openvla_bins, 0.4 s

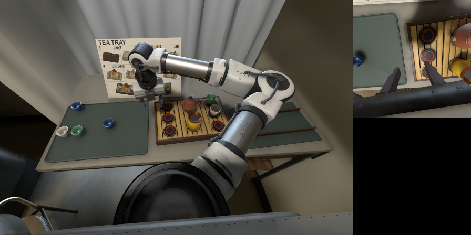R -102 -53 607, 0 57 82, 97 -19 13, 61. Base. Camera 608, 0 -58 -82

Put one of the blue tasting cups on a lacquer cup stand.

54 143 136 128 121 118 140 128 128 128
